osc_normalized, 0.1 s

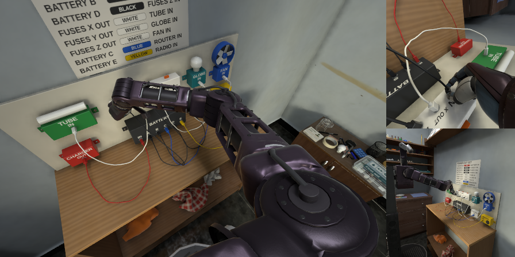R 639 -140 1026, 58 -50 -64, 22 86 -47, 0, tips 4 31 103, 15 46 104, 6 38 54, -8 35 48, -18 34 44. Base. Head -37 50. Camera 111 -49 1499, 51 -38 -77, -60 -80 0

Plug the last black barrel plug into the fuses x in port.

[0.014, -0.004, 0.002, 0.007, 0.012, 0.029, 0.99, 0.000, 0.000, 0.000, 0.000, 0.000, 0.000, 0.000, 0.000, 0.000, 0.001, 0.007, -0.007, 0.000, 0.000, 0.000, 0.000, 0.000, 0.000, 0.000, 0.000]
